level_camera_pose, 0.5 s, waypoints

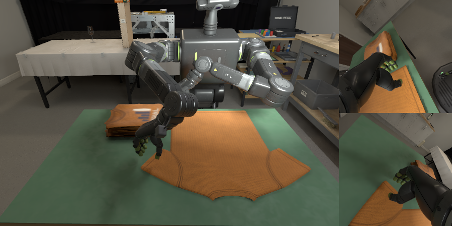R -75 456 507, 0 100 0, -94 0 35, 42, tips 15 19 124, 21 75 125, 4 76 125, -12 76 122, -27 78 109. L 37 456 843, 1 100 0, 100 -1 5, 38, tips 15 -21 124, 21 -73 125, 4 -75 125, -12 -74 122, -28 -76 109. Base. Camera 510, -1 51 86, 100 2 0
R481614377500600500406500535042t500500500i500500500m500500500r500500500l500500500 L509614461501600500600499505038t500500500i500500500m500500500r500500500l500500500 B500500500

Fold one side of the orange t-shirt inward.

R481618376501600500410501544039t500501500i500499500m500498500l500499500 L505618464501600500600499497036i500500499m500502500r500502500
